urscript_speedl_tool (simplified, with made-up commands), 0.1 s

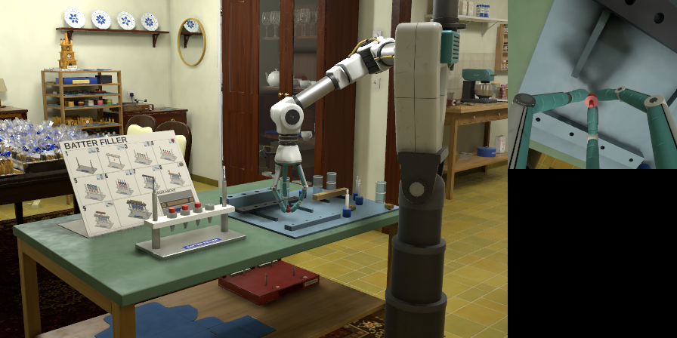R 107 460 1739, 0 100 0, 78 0 63, 14, tips 0 -13 200, 10 6 199, -12 8 200. Base. Camera 507, 0 19 98, 100 0 0

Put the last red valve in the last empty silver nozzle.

speedl(in_tool([0.007, -0.002, -0.036, -0.41, 0.10, 0.43]), a=5)
rq_move(255)
set_thumb([0.000, 0.000, 0.000])
set_index([0.000, 0.000, 0.000])
set_middle([0.000, 0.000, 0.000])
set_base([0.000, 0.000, 0.00])
